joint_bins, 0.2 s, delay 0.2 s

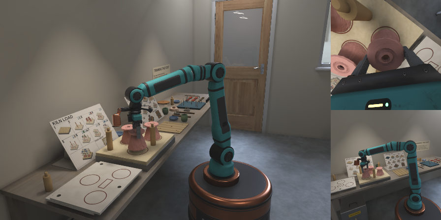R joints -28 4 99 0 77 9, 621 299 165, 0 0 -100, -34 94 0, 89. Base. Camera 444 1537 648, 1 -96 -27, -100 0 -3

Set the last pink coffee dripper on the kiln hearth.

128 128 129 128 127 128 184 128 128 128
